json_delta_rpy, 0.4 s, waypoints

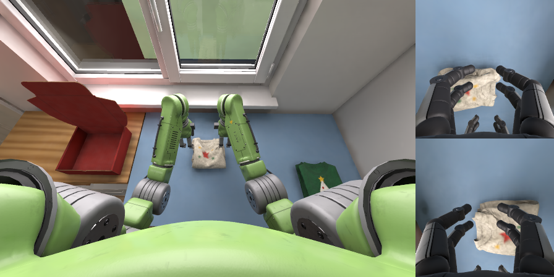R 452 -80 75, 0 0 -100, -100 0 0, 46, tips 18 -31 146, 18 31 147, -18 31 147, -18 -31 147. L 442 96 85, 0 -7 -100, 100 0 0, 37, tips 18 28 146, 18 -25 145, -18 -31 146, -18 31 146. Base. Head 0 62. Camera 97 0 748, 47 0 -88, 0 -100 0

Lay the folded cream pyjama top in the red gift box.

{"right": {"position": {"x": 0.0, "y": -0.1, "z": 0.1}, "thumb": {"thumb_x": 0.0, "thumb_y": -0.1, "thumb_z": 0.0}, "index": {"index_x": 0.0, "index_y": 0.1, "index_z": -0.1}, "middle": {"middle_x": 0.0, "middle_y": 0.4, "middle_z": -0.1}, "ring": {"ring_x": 0.0, "ring_y": -0.1, "ring_z": -0.1}}, "left": {"position": {"x": 7.3, "y": -10.7, "z": -6.6}, "rotation": {"roll": 4.1, "pitch": 0.0, "yaw": 0.1}, "grip": 0.37, "thumb": {"thumb_x": 0.0, "thumb_y": 3.8, "thumb_z": 0.8}, "index": {"index_x": 0.0, "index_y": -5.8, "index_z": 1.0}, "middle": {"middle_x": 0.0, "middle_y": -1.0, "middle_z": 0.9}, "ring": {"ring_x": 0.0, "ring_y": 1.0, "ring_z": 0.9}}, "base": {"forward": 0.1, "left": 0.0, "turn_left": 0.0}}
